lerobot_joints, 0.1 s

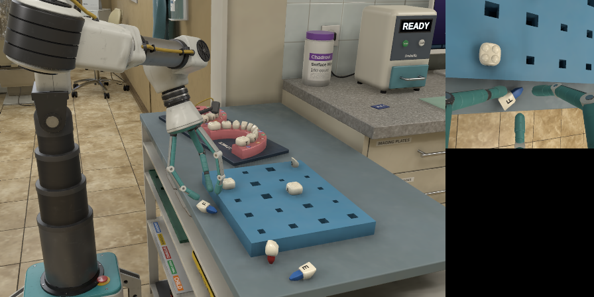R joints 72 95 -87 137 -125 82 -18, 327 -433 55, 24 -33 -91, -43 -88 21, 42, tips 0 -28 199, 24 14 200, -24 14 199. Torso joints 360. Base. Camera 66 -1328 527, 29 88 -37, 95 -31 2
{"j1.pos": 72.4, "j2.pos": 94.7, "j3.pos": -86.9, "j4.pos": 137.3, "j5.pos": -125.4, "j6.pos": 82.3, "j7.pos": -18.0, "grip.pos": 24, "thumb_x.pos": 0.0, "thumb_y.pos": -27.7, "thumb_z.pos": 199.3, "index_x.pos": 23.8, "index_y.pos": 13.6, "index_z.pos": 199.7, "middle_x.pos": -23.7, "middle_y.pos": 13.9, "middle_z.pos": 199.5, "t1.pos": 360.1, "forward.pos": 0.0, "left.pos": 0.0, "turn_left.pos": 0.0}

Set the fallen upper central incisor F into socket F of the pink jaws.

{"j1.pos": 69.6, "j2.pos": 92.0, "j3.pos": -89.3, "j4.pos": 135.4, "j5.pos": -129.3, "j6.pos": 80.6, "j7.pos": -13.5, "grip.pos": 24, "thumb_x.pos": 0.0, "thumb_y.pos": -27.7, "thumb_z.pos": 199.3, "index_x.pos": 24.1, "index_y.pos": 13.6, "index_z.pos": 199.8, "middle_x.pos": -23.8, "middle_y.pos": 14.0, "middle_z.pos": 199.4, "t1.pos": 360.1, "forward.pos": -0.1, "left.pos": 0.1, "turn_left.pos": 0.0}
